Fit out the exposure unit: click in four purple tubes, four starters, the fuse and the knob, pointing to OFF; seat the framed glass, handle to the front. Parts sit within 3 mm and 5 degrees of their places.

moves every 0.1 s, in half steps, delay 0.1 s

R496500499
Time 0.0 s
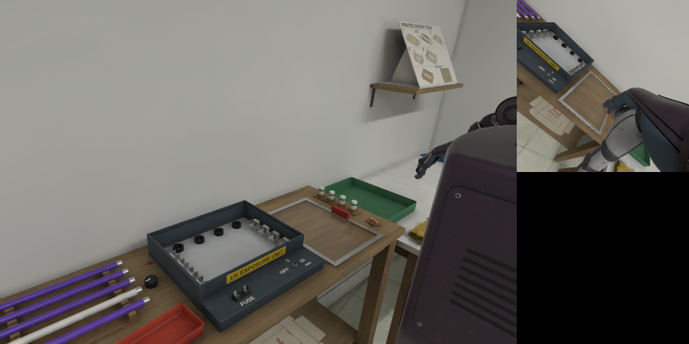C523 R608576425500600500433500574081t513490603i518589604m503590605r489590602l476588586e664526356

hold
Ri501500500r500491501l500498501
Rm501500500r500464495l502480506
Ri502500500m502500500r502446473l505455497
Rr502456456l506448473
Rl504466460
hold
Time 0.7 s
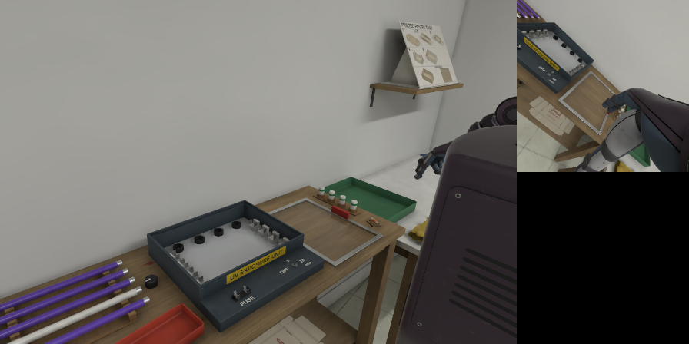C523 R608576425500600500433500574081t513490603i520589604m505590605r491537578l481543583e664526356

Rl500500487
Rr500500498l501500498
Rr500500498l500500498 B502503501
Rl500501498 B509512503
Rr500500498 B517524506
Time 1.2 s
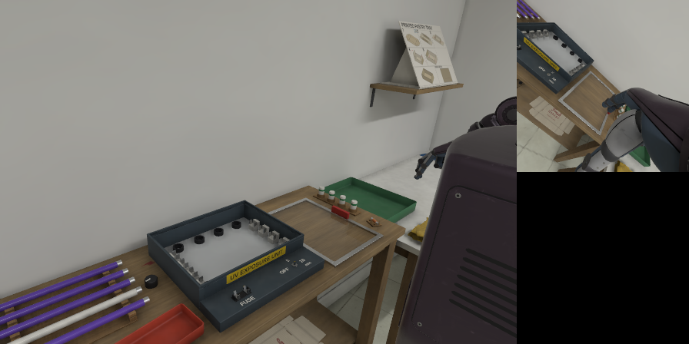C523 R608576425500600500433500574081t513489603i520589604m505590605r491533558l482532552e664526356

B525534509
B531542512
Rr500501499 B535547513
B536550514
R502500501 B535549513
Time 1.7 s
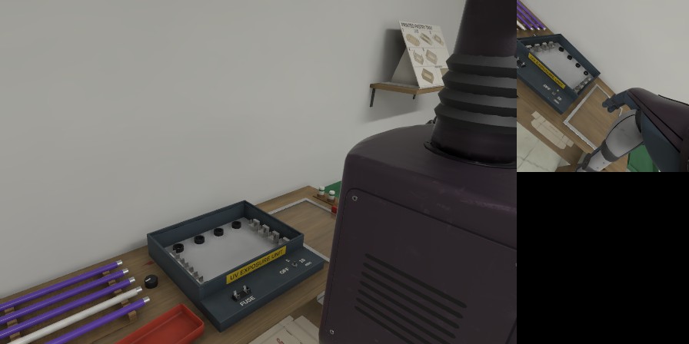C523 R576576423500600500430500571081t513489603i520589604m505590605r491534556l482533550e631526357

B531544512
B527537510
B520527508
B511515504
hold
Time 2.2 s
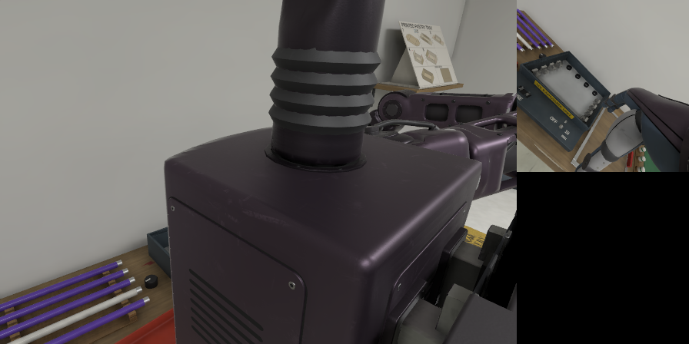C523 R547576421500600500427500569081t513489603i520589604m505590605r491534556l482533550e610526356

hold
hold
hold
hold
hold
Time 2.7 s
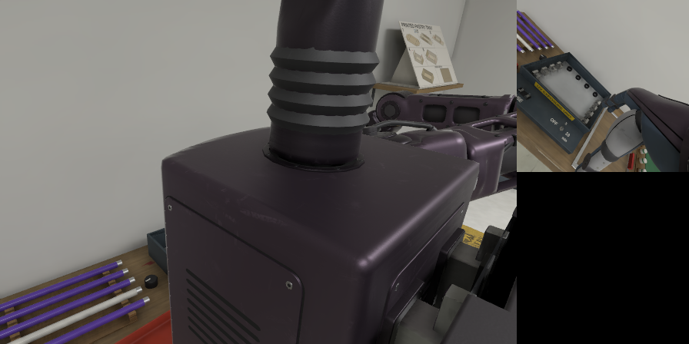C523 R548576421499600500427500569081t513489603i520589604m505590605r491534556l482533550e609526356

hold
hold
hold
hold
hold
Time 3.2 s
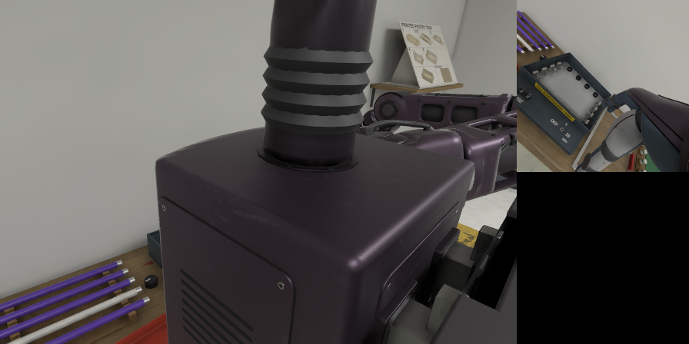C523 R547576421500600500427500569081t513489603i520589604m505590605r491534556l482533550e608526356

R496506499
R498518499e500518500
R498532499e500536500
R498544499e500546500
R496552501e499546502
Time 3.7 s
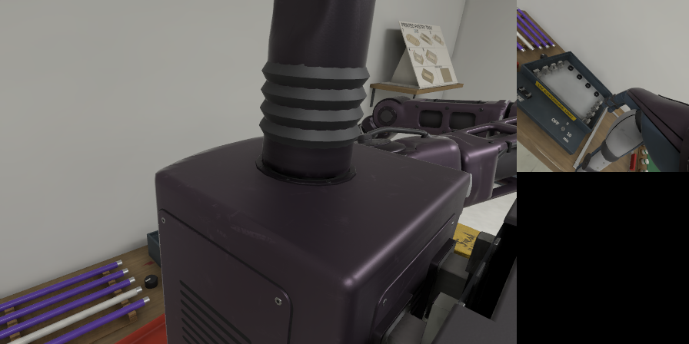C523 R547580420500600500427500569081t513489603i520589604m505590605r491534556l482533550e608530356

R496556499e499548502
R496550499e500548500
R498544499e500548500
R498544499e500548500
R496546499e500548500
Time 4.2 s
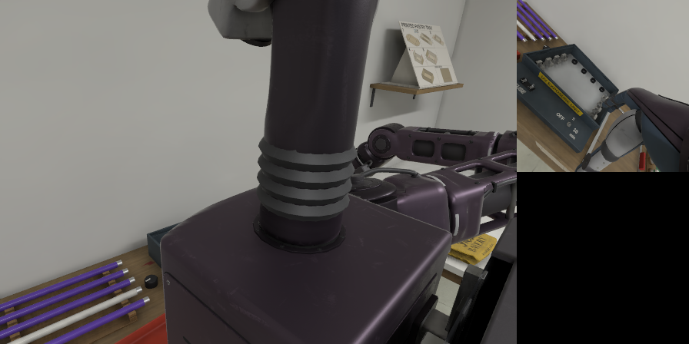C523 R547593420500600500427500569081t513489603i520589604m505590605r491534556l482533550e608542356

R496546499e499548502
R496544499e499546502
R498544499e500544500
R498538499e500546500
R498524499e500538500
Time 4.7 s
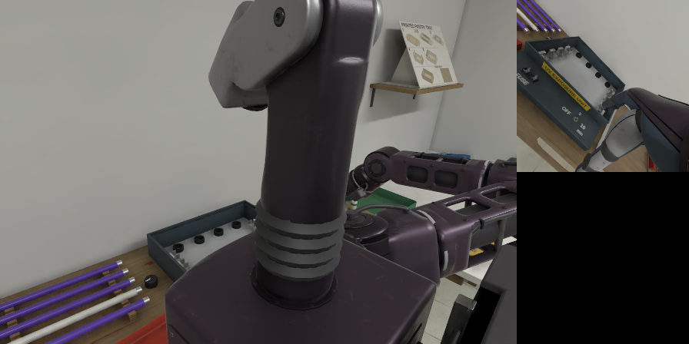C523 R547605420500600500427500569081t513489603i520589604m505590605r491534556l482533550e608554356

hold
hold
hold
hold
R493502502t500501500i500499500m500499500
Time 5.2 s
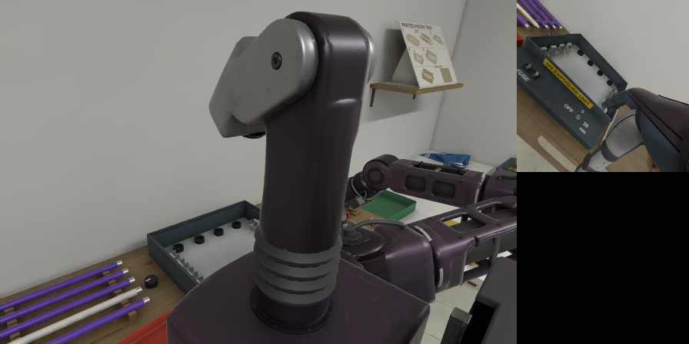C523 R547608420500600500427500569081t513489603i520589604m505590605r491534556l482533550e608559356

R473504509t500512501i500485501m500488500
R445506518502502501500
R417512528501504502500t500514501i500487500m500488500
R401514534501504502500t500512500i500489500m500488500
R392516536503504503500t500513500i500488500m500488500
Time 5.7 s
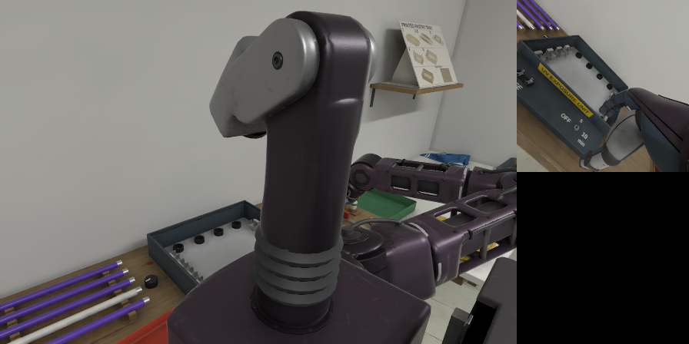C523 R537610424499600501428499570062t513501604i520574605m505578605r491534556l482533550e605559365

R391516533t500513500i500488500m500488500
R389514524504504501500t500512500i500495500m500488500
R385514515503504503500t500505500i500495500m500495500
R387514503503504503500t500503500m500495500
R386514490503504503500t500503499m500497499
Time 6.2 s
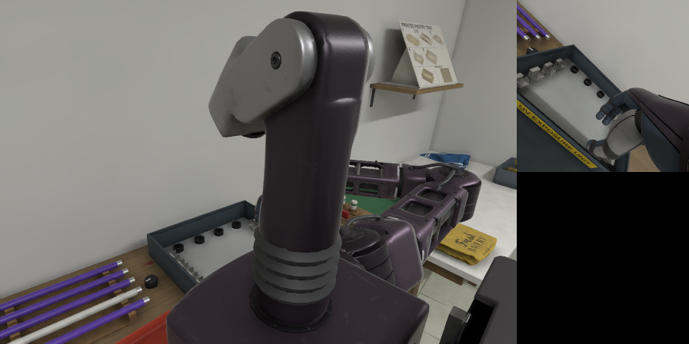C523 R509614432497600502431496572030t513519605i520561605m505561605r491534556l482533550e589568391

R390512479t501515496i499492498m500491497r500500498l500500498
R391512467504502501500t500505499i500497499m500497499r500500499l501500500
R395510453t501512497i499493498m500494498r500500498l501500498e406534546
R400510442501502502500t499493502i501504501m500504502r500500501l500500501e406526538
R405508433e406516531
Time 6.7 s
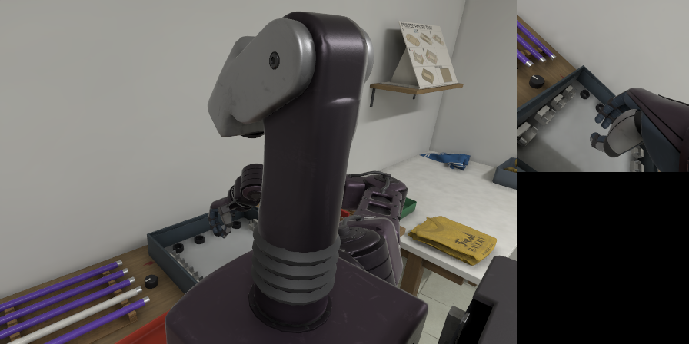C523 R480617426496600505432494573014t513528603i519554604m505554604r491534555l482533549e566579407

R411510427e401502526
R412508423502500501500e394480522
R414508421e388460514
R414506423e382442506
R416508424500502500500
